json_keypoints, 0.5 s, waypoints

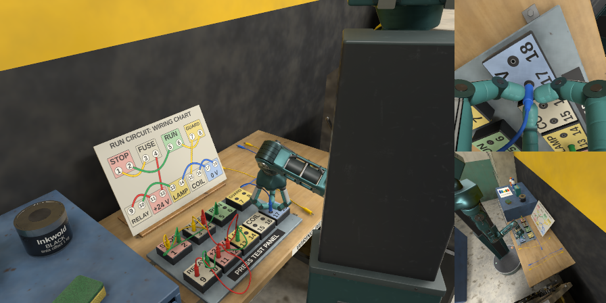R 207 253 60, 0 0 -100, -100 -8 0, 14, tips 0 -16 136, 12 7 134, -15 8 136. Base. Camera -673 115 757, 84 26 -48, 28 -96 -4
{"arm": {"points": [206.9, 253.0, 179.5, 224.5, 254.1, 59.6, 190.3, 251.4, 59.4], "thumb": [0.0, -16.1, 135.7], "index": [11.7, 6.8, 133.6], "middle": [-14.6, 8.4, 135.9]}, "base": [0.0, 0.0, 0.000]}

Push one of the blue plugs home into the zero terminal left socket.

{"arm": {"points": [209.5, 253.9, 192.1, 227.8, 255.5, 72.1, 190.4, 252.5, 72.2], "thumb": [0.0, -17.3, 136.7], "index": [14.7, 8.8, 136.6], "middle": [-14.6, 8.4, 136.9]}, "base": [0.2, 0.0, 0.000]}
